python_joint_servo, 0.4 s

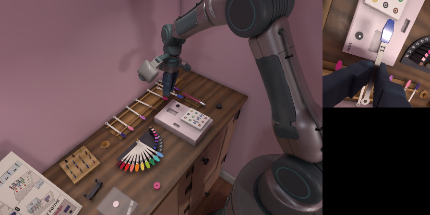R joints 16 34 94 16 60 -33, 582 -92 131, -4 26 -97, -15 95 26, 7. Torso joints 217. Camera 112 413 768, 49 -48 -73, -74 -67 -6
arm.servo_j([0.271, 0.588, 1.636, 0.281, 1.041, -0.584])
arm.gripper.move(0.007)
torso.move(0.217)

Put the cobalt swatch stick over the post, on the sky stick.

arm.servo_j([0.097, 0.472, 1.855, 0.364, 0.945, -0.555])
